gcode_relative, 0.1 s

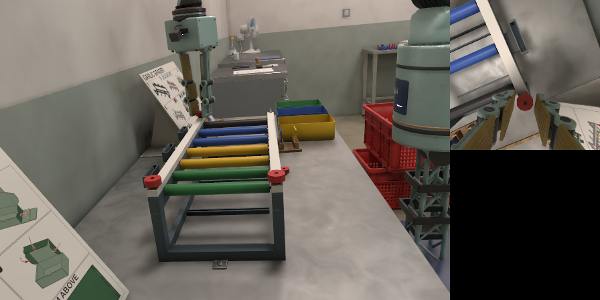R 793 323 166, 0 0 -100, 86 -51 0, 35. Base. Camera 599 1302 372, 13 -94 -32, -99 -10 -9

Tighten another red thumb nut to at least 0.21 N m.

G91 G1 X0.0 Y0.0 Z0.0 A0.0 B0.0 C9.0 S35.0
